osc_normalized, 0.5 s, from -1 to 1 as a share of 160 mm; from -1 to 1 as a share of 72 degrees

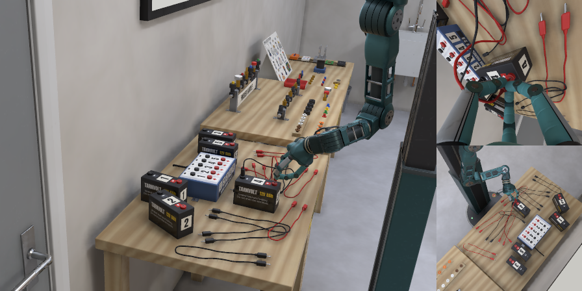R 309 82 132, 52 0 -86, -45 85 -27, 3, tips 0 -14 152, 0 0 148, -13 7 152. Base. Camera 99 1633 888, 25 -89 -39, -95 -30 6

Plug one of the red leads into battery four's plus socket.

[0.001, -0.004, -0.003, 0.000, 0.000, 0.000, 1.00, 0.000, 0.024, -0.023, -0.017, -0.015, -0.017, 0.031, -0.019, -0.025, 0.000, 0.000, 0.000]
